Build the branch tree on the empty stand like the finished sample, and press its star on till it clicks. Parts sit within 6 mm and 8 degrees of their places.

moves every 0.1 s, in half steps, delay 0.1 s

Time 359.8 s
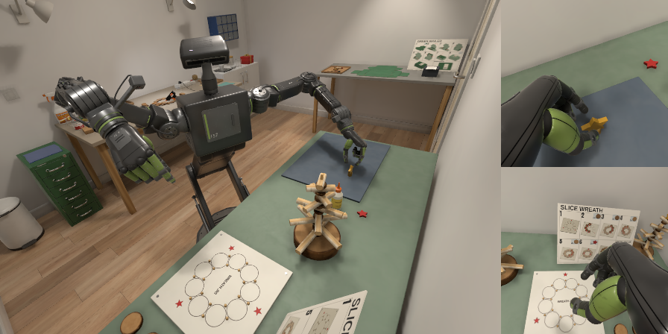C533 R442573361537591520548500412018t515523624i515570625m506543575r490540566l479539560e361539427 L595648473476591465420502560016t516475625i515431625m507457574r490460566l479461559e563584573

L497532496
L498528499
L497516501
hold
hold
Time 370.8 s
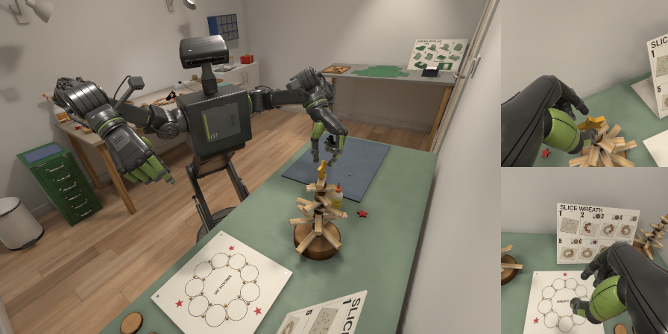C533 R442573360537591520548500412018t515523624i515570625m506543575r490540566l479539560e360539427 L539584385475591466422502562012t515473624i515434626m506457573r490460566l478461559e560572482

L515468581500516500500e538498562
L520482607502520501500e547504584
L519486622501524503500
L520488629501526503500
L520488629504526502500
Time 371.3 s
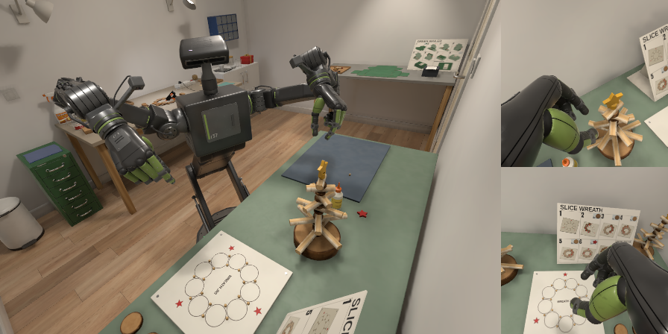C533 R442573360537591520548500413018t515523624i515570625m506543575r490540566l479539560e360539427 L542576408470591470433502574012t515473624i515434626m506457574r490460566l478461559e570571500

L519490622504526502500
L517490609504524502500
L512492582502518501500
L507494553502512501500
L503498526
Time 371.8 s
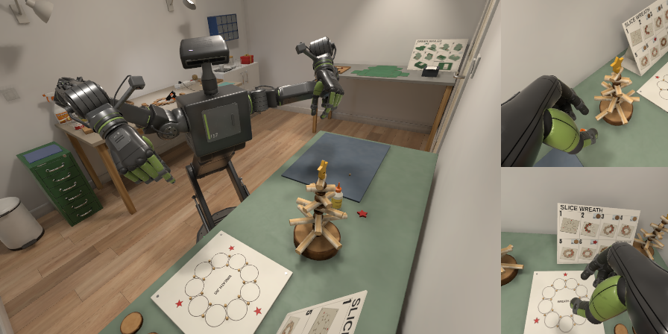C533 R442573361537591520548500413018t515523624i515570625m506543575r490540566l479539560e360539427 L546573438464591478449501586012t515473624i515434626m506457574r490460566l478461559e576577525

hold
hold
hold
hold
hold
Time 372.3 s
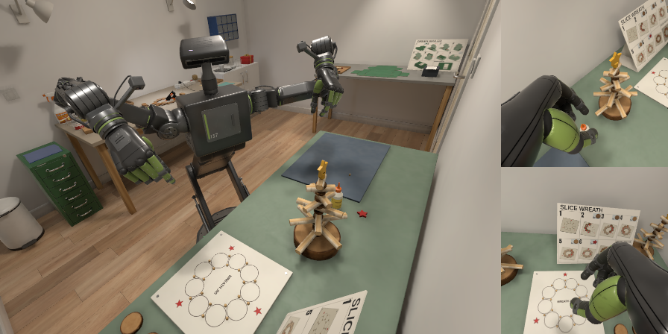C533 R442573360537591520548500412018t515523624i515570625m506543575r490540566l479539560e361539427 L547573441463591480451500587012t515473624i515434626m506457574r490460566l478461559e576577527

hold
hold
hold
hold
hold
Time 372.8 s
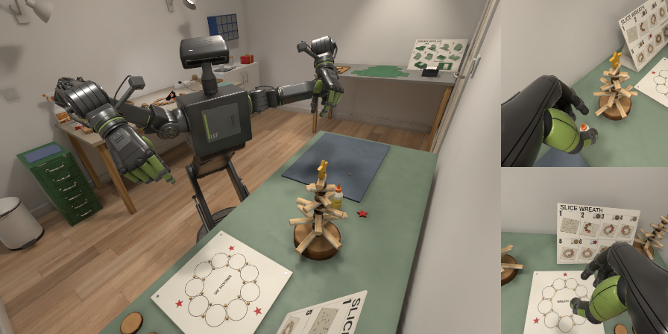C533 R442573360537591520548500412018t515523624i515570625m506543575r490540566l479539560e361539427 L547573441463591480451500587012t515473624i515434626m506457574r490460566l478461559e576577527

hold
